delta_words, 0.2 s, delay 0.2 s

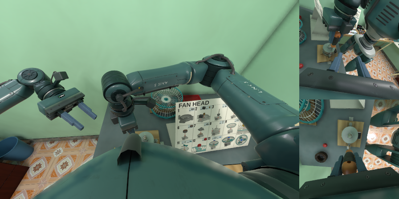R -75 365 183, 2 100 0, 37 0 -93, 33. L -212 299 173, 76 48 -45, -38 -24 -89, 42. Base. Head -8 48. Camera 1371, 0 74 67, 100 0 0

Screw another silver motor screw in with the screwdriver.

R left 2 up 1 ccw 55 close 32 L right 0 B500500500
